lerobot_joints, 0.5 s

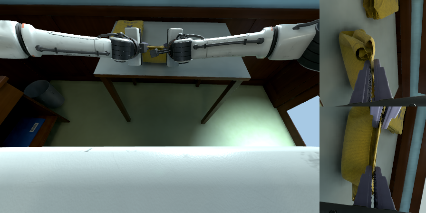R joints 91 20 -109 90 25 -55 8, 682 -33 896, 85 15 -51, 52 -2 85, 5. L joints 94 27 -114 93 25 -46 8, 686 69 896, 83 -20 -51, 52 -2 85, 6. Torso joints 305. Base. Head 0 60. Camera 136 0 1257, 50 0 -87, 0 -100 0
{"right_j1.pos": 90.6, "right_j2.pos": 20.5, "right_j3.pos": -109.1, "right_j4.pos": 90.4, "right_j5.pos": 25.3, "right_j6.pos": -54.6, "right_j7.pos": 8.5, "right_grip.pos": 4, "left_j1.pos": 93.8, "left_j2.pos": 27.0, "left_j3.pos": -113.5, "left_j4.pos": 93.1, "left_j5.pos": 24.7, "left_j6.pos": -46.3, "left_j7.pos": 8.0, "left_grip.pos": 5, "t1.pos": 305.2, "forward.pos": 0.0, "left.pos": 0.0, "turn_left.pos": 0.0, "pan.pos": -0.1, "tilt.pos": 60.1}

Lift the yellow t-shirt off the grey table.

{"right_j1.pos": 82.5, "right_j2.pos": 20.3, "right_j3.pos": -113.0, "right_j4.pos": 96.9, "right_j5.pos": 2.2, "right_j6.pos": -64.8, "right_j7.pos": 21.9, "right_grip.pos": 0, "left_j1.pos": 82.6, "left_j2.pos": 30.4, "left_j3.pos": -113.0, "left_j4.pos": 100.9, "left_j5.pos": -2.3, "left_j6.pos": -56.5, "left_j7.pos": 20.1, "left_grip.pos": 0, "t1.pos": 302.9, "forward.pos": 0.1, "left.pos": 0.0, "turn_left.pos": 0.0, "pan.pos": -0.1, "tilt.pos": 60.1}
